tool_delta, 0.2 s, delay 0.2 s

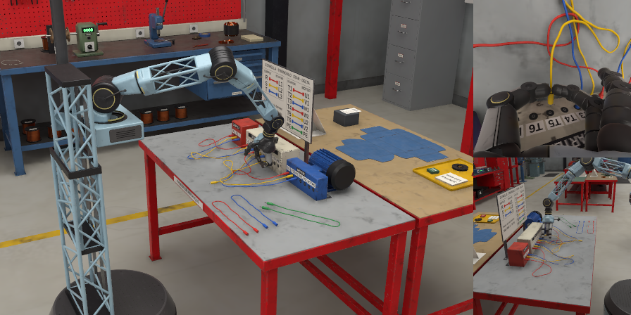R 120 1173 2813, -20 94 27, -46 -34 82, 1, tips 0 -15 158, 30 93 176, 0 9 161, -30 94 177. Camera 1222, 0 38 93, 100 0 0

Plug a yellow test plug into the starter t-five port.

R497500496500500500499t500504498i500501500m500493496r500500500
